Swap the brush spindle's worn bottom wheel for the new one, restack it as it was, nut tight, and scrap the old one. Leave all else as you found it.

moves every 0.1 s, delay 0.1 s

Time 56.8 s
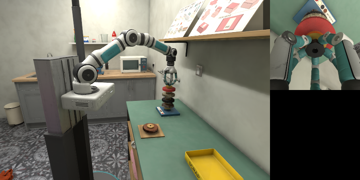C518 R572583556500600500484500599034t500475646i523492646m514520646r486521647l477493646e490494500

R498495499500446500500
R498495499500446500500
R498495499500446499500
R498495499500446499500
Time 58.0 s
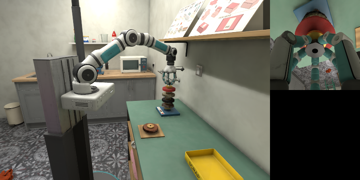C518 R572583556500600500407500463034t500475646i523492646m514520646r486521646l477493646e490494500

hold
R498495499
R499490499
R495485501500502500500
R488484504500507500500
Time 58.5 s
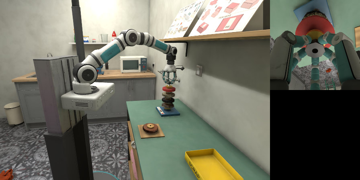C518 R572580556500600500407500464034t500475646i523492646m514520646r486521646l477493646e490494500

R476486510500514500500i471512481r516473480
R464490516500521500500
R455493521500527500500
R451494523500530500500
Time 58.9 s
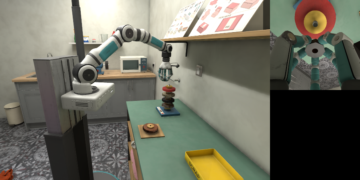C518 R564576560500600500402500482034t500475646i523492646m514520646r486521646l477493646e484488500

R449496522500533500500
R448499519500536500500
R453506512500540500500
R461516502501544501500
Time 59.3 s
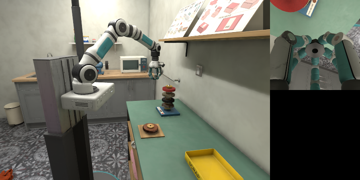C518 R543575570501600500405501530034t500475646i523492646m514520646r486521646l477493646e473479502

R474527489501546501500r515472480l529509480
R487535476500545501500
R498540468500542500500
R505541464500537500500
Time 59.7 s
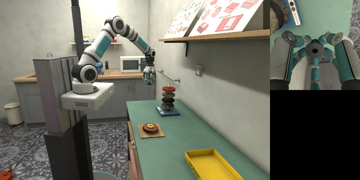C518 R531588565500600500449500586034t500475646i523492646m514520646r485521646l477493646e468476500

R508540463500534500500
R510540463500533500500
R510540464500533500500
R509540464500533500500
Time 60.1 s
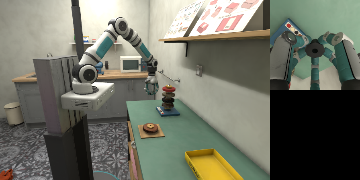C518 R534603551500600500491500600034t500475646i523492646m514520646r485521646l477493646e474478498

R509539463500532499500
R509539463500532499500
R509539463500533500500
R509540464500533500500
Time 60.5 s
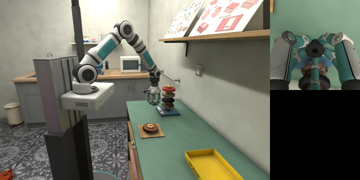C518 R539623534500600500544500590034t500475646i523492646m514520646r485521646l477493646e482483496

R509539467500530499500i472513481m485474482l529510480
R507538472500524499500
R504532481500517500500
R501524491500508500500
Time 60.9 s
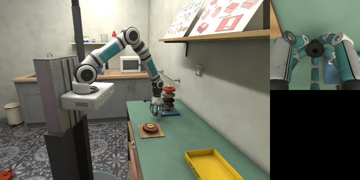C518 R543640521500600500576500565034t500475646i523492646m514520646r485521646l477493646e492492494

R500515497
R499508499500500499500
R498504499
hold
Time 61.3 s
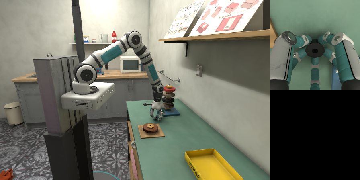C518 R544647520500600500579500562034t500475646i523492646m514520646r485521646l477493646e496497494

hold
R499499500500499500500t500516492i478510487m489479488r512478487l523508486
R499499500500498500500t500506498i492503497m496492497r504492497l508503497
Rt500499500i500500501m500501500r500500501l500500501
R499500499i501500500r500501500l499500500
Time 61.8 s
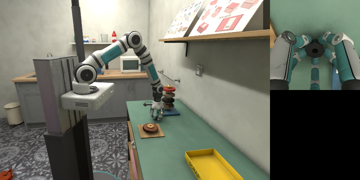C518 R544647520500600500578500563035t500474646i524492647m514520646r485521647l476493646e496497494

Rt500500499m500500499r500500499
Rt500500499i500500499m500500499r500500499l500500499
Rt500497499i502500499m502502499r498501499l498499499
R499497499t500498500m502501500r499501499
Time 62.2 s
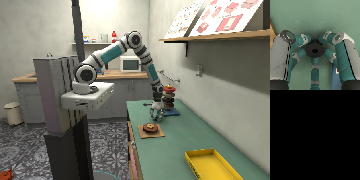C518 R544647520500600500578500563039t500472646i525492647m515522646r484523647l475492647e496497494

R499492499500501500500t500495500i507498499m504504500r496504499l494498499
R499483500t500493500i509497500m505506500r495506500l492497500
R499469501500501500500t500490501i510496501m506509501r494508501l490496501
R499457505t500489501i511496501m507510501r494509501l489496501
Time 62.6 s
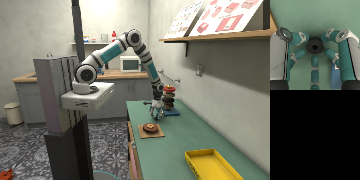C518 R544642520500600500578500562051t500466646i532490646m519527646r480527646l468490646e495495494

R500447512500501500500t500488500i511496500m507510500r493510500l488496500
R501442518500501500500t500488500i511497500m507510500r493510500l488496500
R502439521500501500500t500489500i511497500m507510500r493510500l488496500
R502439521500502500500t500489500i511497500m507510500r493510500l489497500
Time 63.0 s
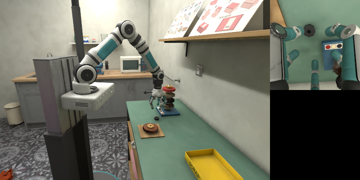C518 R544620526501600500579500561080t500451647i545485647m527538646r472538647l455485647e485483491

R501440521t500489500i512496500m507510500r493510500l489497500
R502440521t500489500i512496500m507509500r493510500l489497500
R503440522500501500500t500489500i512496500m507509500r493510500l489496500
R508443524t500492500i509497500m506507500r494507500l491497500
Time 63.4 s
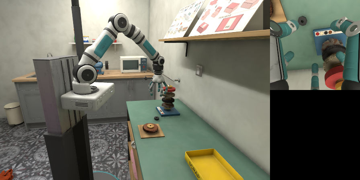C518 R545597534501600500580499560104t500439647i557482647m535548647r465548647l443482647e476474489

R516451526500502501500m504505500
R525463527
R536483527501502500500
R542500524r500501500
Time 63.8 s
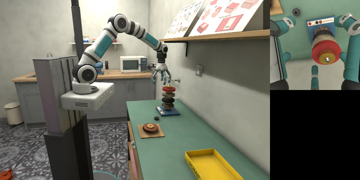C518 R552577546500600500581500558121t500431647i565479647m540555647r459555647l435479647e475475491

R541513519500501500500
R534517513500501500500
R523515508
R512508503
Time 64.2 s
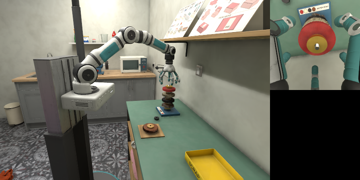C518 R570581555499600500583501556122t500431647i565479647m541556647r460556647l435479647e488490499

R504503500
R500500499
hold
hold
R499505500
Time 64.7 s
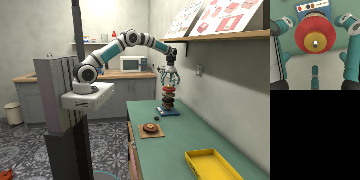C518 R572583556500600500583500556122t500431647i565479647m541556647r460556647l435479647e490495500

R499512500
R498522499
R498526499
R498522499
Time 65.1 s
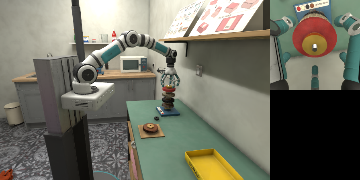C518 R573588556500600500583500556122t500431647i565479647m541556647r460556647l435479647e491496501

R499513499
R499506499
hold
hold
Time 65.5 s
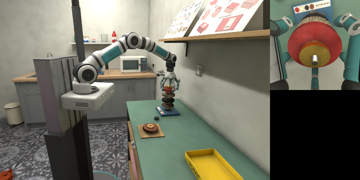C518 R572595556500600500583500556122t500431647i565479647m541556647r460556647l435479647e492499502

hold
Rt500504500i497501500m498498500r502498500l503501500
Rt500505500i496501500m497496500r503497500l504501500
Ri496501500r502496500l504501500
Rt500503500i496501500m497496500r502496500l505501500
R498499499i496501500m497496500r502496500l505502500
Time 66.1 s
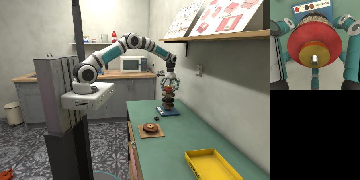C518 R573595556500600500583500556114t500435647i562480647m538553647r462553647l438480647e492499502

Ri496501500m497496500r503496500
Rt500502500i496501500m497496500r503496500l505502500
Rt500503500i496502500m497496500r503496500l501500500
Rt500503500i501500500m501500500r500501500
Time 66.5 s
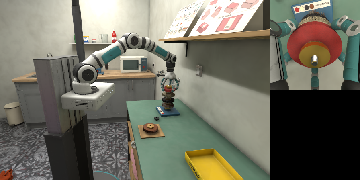C518 R572595556500600500583500556107t500437647i559481647m536549647r464549647l442481647e492499502

Ri494502500m496495500r504495500l507502500
Rt500512499i480506498m488483498r512483498l521507498
Rt500522497i468510493m480472493r520473493l532511493
Rt500524496i465511491m479471491r521471491l535512491
Ri466511492
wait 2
R499494499
R499488499
R499478499
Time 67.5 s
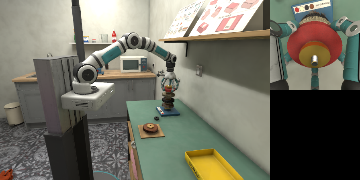C518 R572595556500600500583500556102t500440646i557482647m534547647r466547647l444482647e492499501

R498471499
R498464499
R498463500
R494471504
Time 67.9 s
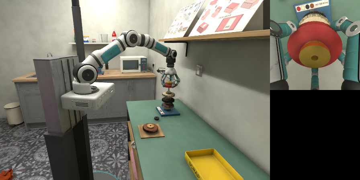C518 R572585556500600500583500556102t500440646i557482647m534547647r466547647l444482647e490495500

R488482509500499500500
R478491519500497500500
R469497528500495500500
R464506533500494500500
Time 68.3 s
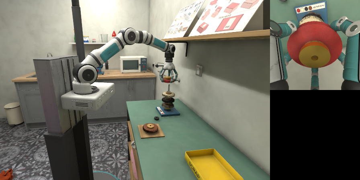C518 R568576561500600500582500558102t500440646i557482647m534547647r466547647l444482647e487492501

R464516533500494500500
R468528528500494500500
R474538523501494500500
R478544519501494500500
